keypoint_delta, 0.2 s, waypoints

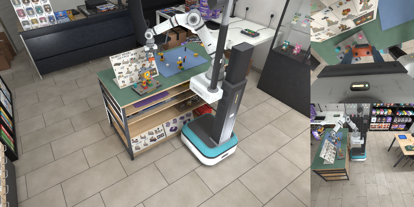R -71 878 1628, 1 100 0, 96 0 26, 55. Base. Camera 1120, -3 65 76, 100 4 0

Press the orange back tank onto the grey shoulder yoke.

R460489462513500488484501510 B500500500
